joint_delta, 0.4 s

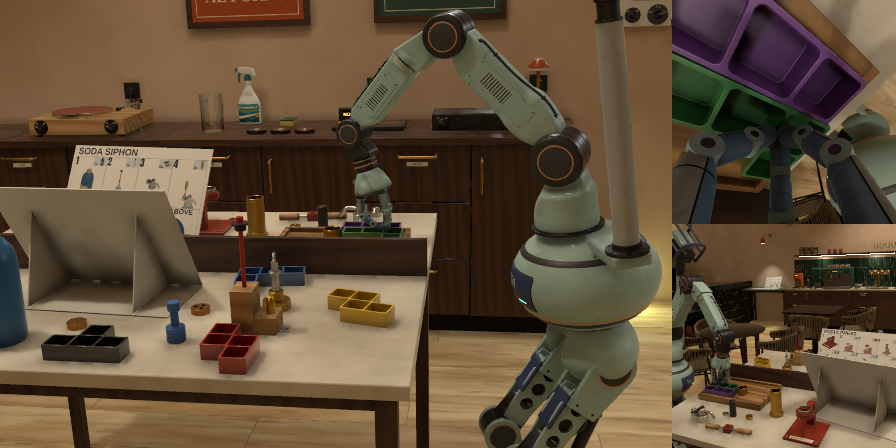R joints 31 30 102 4 59 156, 346 -222 916, -27 15 -95, -94 16 29, 2, tips 0 -16 145, 6 0 147, -5 -1 147. Torso joints 274. Base. Camera 629 1776 1493, -8 -96 -27, -100 9 -4

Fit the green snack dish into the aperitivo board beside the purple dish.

R499509497500495500498t500502500i490497495m510499495
